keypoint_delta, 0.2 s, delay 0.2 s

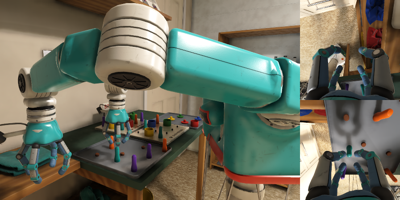R -121 278 721, -1 100 0, 97 1 25, 31, tips 0 -22 123, 23 0 123, 0 23 123, -23 0 123. L -252 252 453, 0 100 0, -100 0 -5, 60, tips 0 37 123, 37 0 123, 0 -37 123, -37 0 123. Base. Camera 363, 0 16 99, 100 -1 0

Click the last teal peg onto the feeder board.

R500503499496499499504499502t500501499i500500500m500501500r500500500 L500500500496500500505500500t500501500i501500500m500500500r500500500 B500500500
